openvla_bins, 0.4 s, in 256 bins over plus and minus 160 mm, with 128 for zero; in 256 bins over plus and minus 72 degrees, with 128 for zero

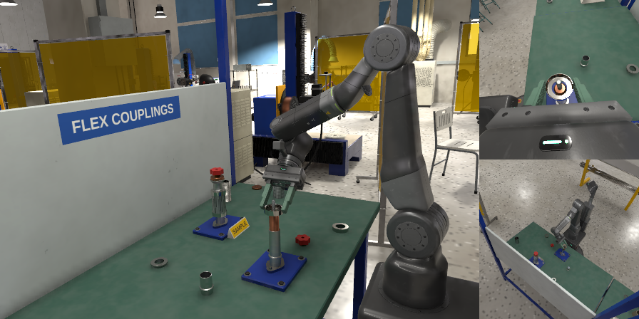R 94 127 991, -36 81 -47, -86 -9 50, 54. Base. Camera 580, -5 -97 -26

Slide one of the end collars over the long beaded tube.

130 166 138 128 128 128 102 128 128 128
